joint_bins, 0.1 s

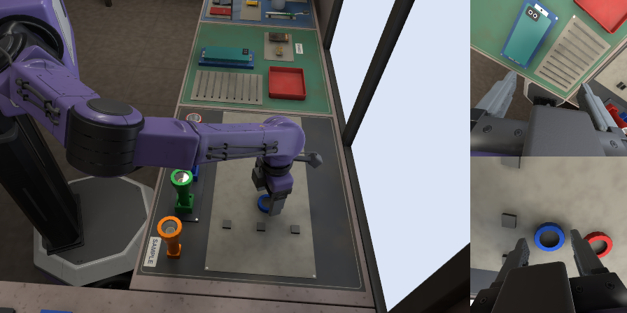R joints 121 68 35 90 81 76 -7, 491 -468 31, 0 0 -100, 2 100 0, 65. L joints 137 -3 25 70 8 -83 50, 581 82 230, 0 0 -100, 0 -100 0, 94. Torso joints 682. Base. Camera 224 -873 722, 26 60 -75, 94 -35 4

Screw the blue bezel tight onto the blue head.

126 127 128 127 129 126 128 176 128 128 128 128 128 128 128 255 128 128 128 128
